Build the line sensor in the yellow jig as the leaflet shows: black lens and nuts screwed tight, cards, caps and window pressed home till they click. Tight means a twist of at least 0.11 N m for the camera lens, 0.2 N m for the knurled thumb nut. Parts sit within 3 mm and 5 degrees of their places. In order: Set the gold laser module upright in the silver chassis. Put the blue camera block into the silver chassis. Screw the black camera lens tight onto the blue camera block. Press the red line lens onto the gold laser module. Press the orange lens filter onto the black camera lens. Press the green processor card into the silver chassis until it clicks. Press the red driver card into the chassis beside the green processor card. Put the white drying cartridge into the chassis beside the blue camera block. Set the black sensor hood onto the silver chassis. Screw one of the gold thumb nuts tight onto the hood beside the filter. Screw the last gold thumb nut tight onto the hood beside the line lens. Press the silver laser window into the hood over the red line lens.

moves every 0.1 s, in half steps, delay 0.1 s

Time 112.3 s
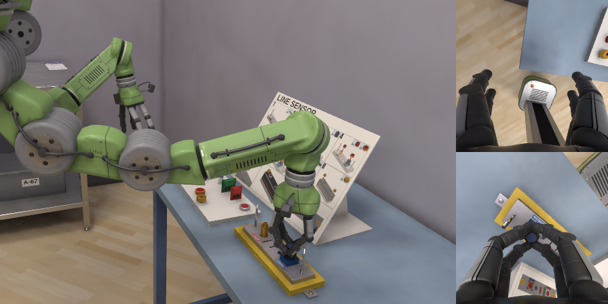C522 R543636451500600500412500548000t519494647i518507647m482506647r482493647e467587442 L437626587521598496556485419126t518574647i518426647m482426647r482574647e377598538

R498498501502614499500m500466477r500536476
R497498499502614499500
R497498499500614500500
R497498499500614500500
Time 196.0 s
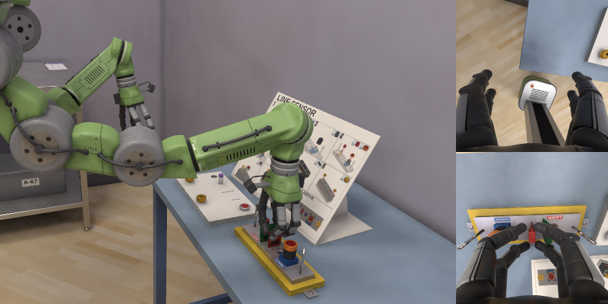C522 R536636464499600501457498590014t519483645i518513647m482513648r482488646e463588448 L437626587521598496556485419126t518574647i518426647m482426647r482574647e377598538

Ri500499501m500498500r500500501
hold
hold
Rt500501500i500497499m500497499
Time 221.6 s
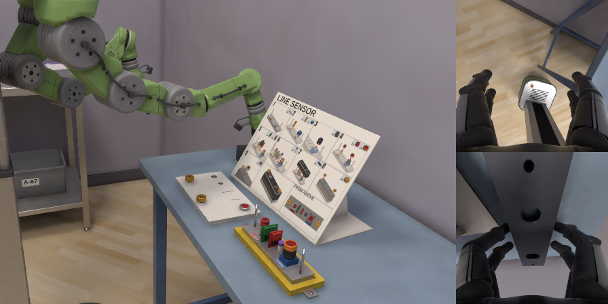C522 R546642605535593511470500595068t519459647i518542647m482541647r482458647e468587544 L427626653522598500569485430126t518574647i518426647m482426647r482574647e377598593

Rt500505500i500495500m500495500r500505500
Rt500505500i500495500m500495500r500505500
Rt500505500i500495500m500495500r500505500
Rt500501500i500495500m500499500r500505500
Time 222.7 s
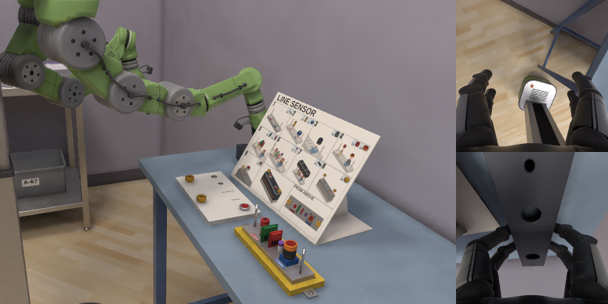C522 R546640605535593511470500595052t519467646i518534646m482534646r482467646e467587544 L427626653521598500569485430126t518574647i518426647m482426647r482574647e377598593

R496456498
R498470497
R499486498
hold
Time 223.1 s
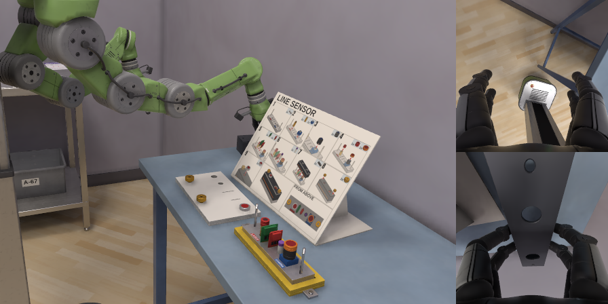C522 R546633605535593511470500595052t519467646i518534646m482534646r482467646e468585545 L427626653522598500569485430126t518574647i518426647m482426647r482574647e377598593

hold
hold
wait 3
R497496495
hold
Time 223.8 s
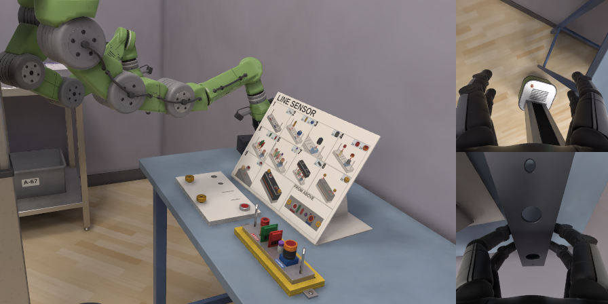C522 R546633605535593511470500595052t519467646i518534646m482534646r482467646e468585545 L427626653522598500569485430126t518574647i518426647m482426647r482574647e377598593

hold
hold
R475492496502512499500
R450490494502524499500
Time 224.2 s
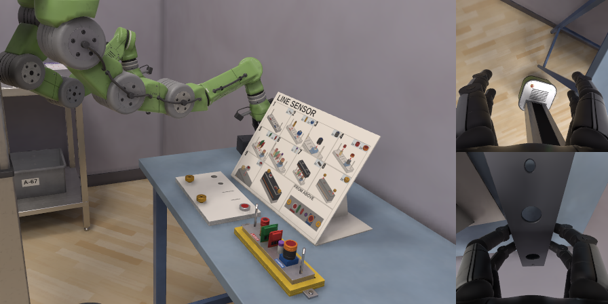C522 R545633605536593511471500596052t519467646i518534646m482534646r482467646e468585544 L427626653521598500569485430126t518574647i518426647m482426647r482574647e377598593

R430488492500532500500
R421488490500538500500
R411490489498540501500
R407490487498540501500
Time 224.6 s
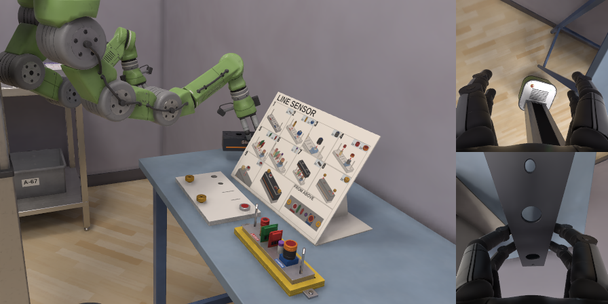C522 R530631603538593503495499600052t519467646i518534646m482534646r482467646e459591544 L427626653521598500569485430126t518574647i518426647m482426647r482574647e377598593

R400490484500540500500
R396490479498540501500
R393492474498538501500
R391492468498536501500
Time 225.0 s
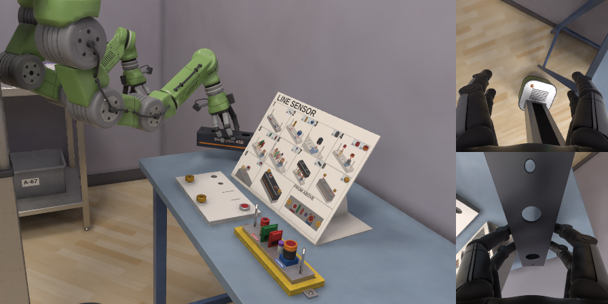C522 R509629599537593492524499597052t519467646i518534646m482534646r482467646e448596543 L427626653521598500569485430126t518574647i518426647m482426647r482574647e377598593

R394496460498536501500
R403498452498534501500
R427502445499530503500
R453502439499528503500
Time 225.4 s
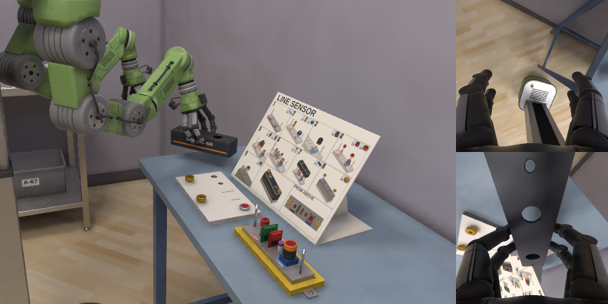C522 R487629590534593483547499588052t519467646i518534646m482534646r482467646e437599536 L427626653522598500569485430126t518574647i518426647m482426647r482574647e377598593

R483506427498528501500
R508508417498528501500
R531508410498526501500
R549506405498524501500
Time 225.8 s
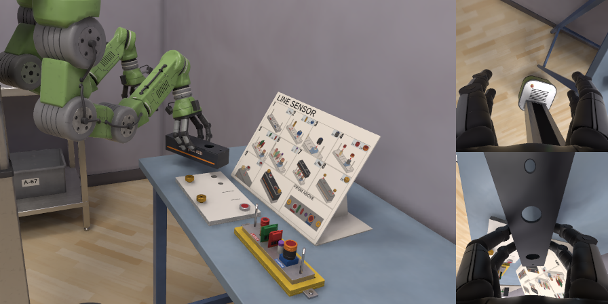C522 R485631574529593478563499577052t519467646i518534646m482534646r482467646e432599526 L427626653522598500569485430126t518574647i518426647m482426647r482574647e377598594

R561504405498520501500
R566500406498518501500
R570498409497516499500
R571494408497516499500
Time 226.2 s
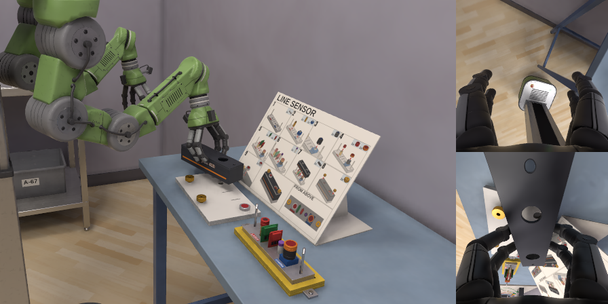C522 R498632555525593473574500567052t519467646i518534646m482534646r482467646e435600518 L427626653522598500569485430126t518574647i518426647m482426647r482574647e377598594

R570490409499514498500
R568486410499512498500
R568482410499512498500
R565478409499512498500
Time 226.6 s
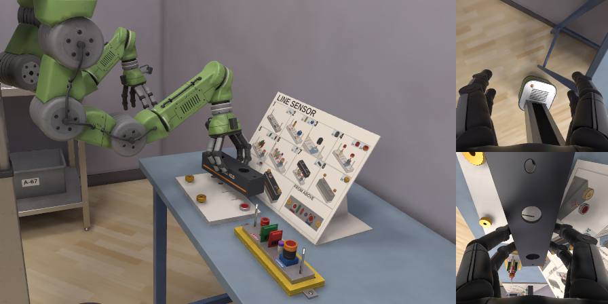C522 R514630536522593471580500560052t519467646i518534646m482534646r482467646e441602514 L427626653522598500569485430126t518574647i518426647m482426647r482574647e377598594

R564476407499512498500
R562474407499510498500
R556472405499510498500
R552470403499510498500
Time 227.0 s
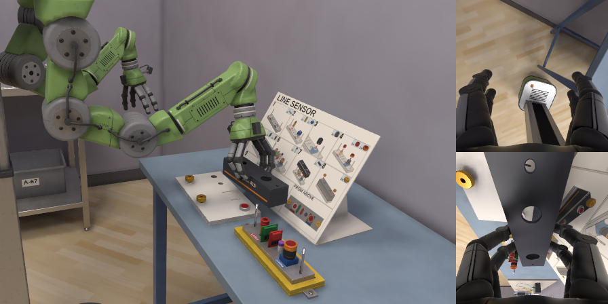C522 R528626516519593469585500553052t519467646i518534646m482534646r482467646e449600510 L427626653522598500569485430126t518574647i518426647m482426647r482574647e377598594

R549468400499508498500
R543466399497508499500
R533464398499508498500
R522464395499506498500
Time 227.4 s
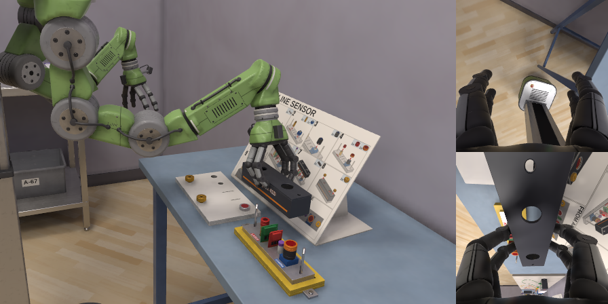C522 R538620495517593467588500547052t519467646i518534646m482534646r482467646e458597504 L427626653522598500569485430126t518574647i518426647m482426647r482574647e377598594

R509466391499504498500
R496470394499504498500
R483482403
R477494421
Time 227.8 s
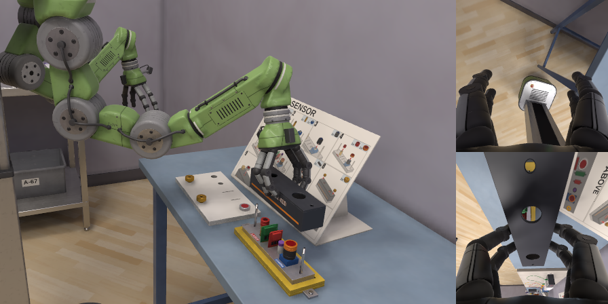C522 R540614472517593467590499544052t519467646i518534646m482534646r482467646e462594496 L427626653522598500569485430126t518574647i518426647m482426647r482574647e377598593

R481512451
R489528476
R493544492
R497554499
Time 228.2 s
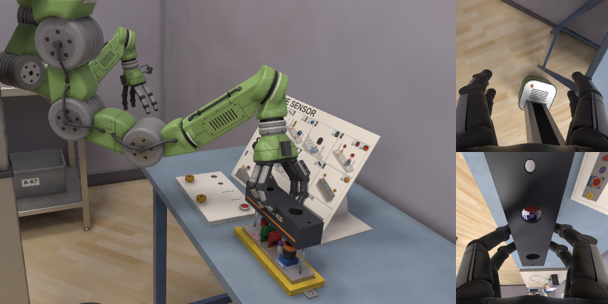C522 R537619462517593467590499544052t519467646i518534646m482534646r482467646e460597491 L427626653521598500569485430126t518574647i518426647m482426647r482574647e377598594

R497554502
R496546500
R496526500
Re481452504
